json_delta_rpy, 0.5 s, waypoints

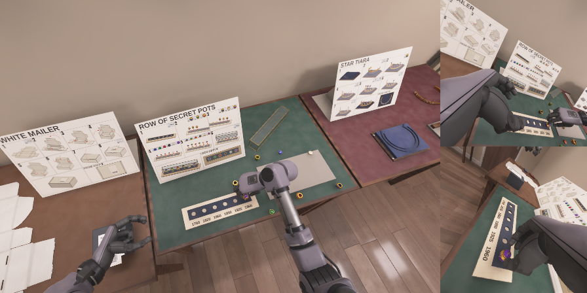R 421 -195 60, 0 0 -100, 26 97 0, 27, tips 15 26 125, 22 68 125, 5 68 125, -11 40 66, -27 38 59. L 368 172 236, 8 -90 -43, -95 -19 23, 48, tips 15 -15 124, 23 -78 125, 5 -78 125, -11 -40 66, -27 -38 59. Base. Head -17 60. Camera 223 -20 877, 47 -15 -87, -30 -96 0

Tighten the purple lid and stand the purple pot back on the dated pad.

{"right": {"position": {"x": -0.5, "y": 0.1, "z": -16.8}, "thumb": {"thumb_x": 0.1, "thumb_y": -0.5, "thumb_z": 0.0}, "index": {"index_x": 0.0, "index_y": -0.3, "index_z": 0.1}, "middle": {"middle_x": 0.0, "middle_y": 0.1, "middle_z": 0.0}, "ring": {"ring_x": -0.1, "ring_y": 0.0, "ring_z": 0.1}, "little": {"little_x": -0.3, "little_y": 0.1, "little_z": -0.6}}, "left": {"position": {"x": 0.2, "y": 0.0, "z": 0.1}, "thumb": {"thumb_x": 0.1, "thumb_y": 0.2, "thumb_z": 0.0}, "index": {"index_x": 0.2, "index_y": -0.6, "index_z": 0.0}, "middle": {"middle_x": 0.0, "middle_y": -0.1, "middle_z": 0.0}, "ring": {"ring_x": -0.2, "ring_y": 0.2, "ring_z": -0.7}, "little": {"little_x": -0.1, "little_y": -0.3, "little_z": -0.1}}}
